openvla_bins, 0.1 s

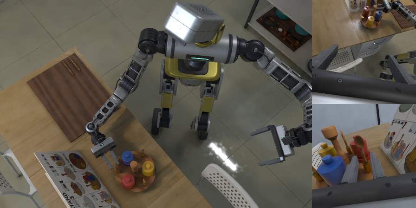R -196 284 1423, 55 80 -25, -83 50 -25, 27. L 395 173 1180, -77 35 53, -14 -91 39, 110. Base. Camera 1511, 2 -43 -90

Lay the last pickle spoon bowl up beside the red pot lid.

119 115 131 147 117 134 99 128 128 128 128 128 128 255 128 128 128
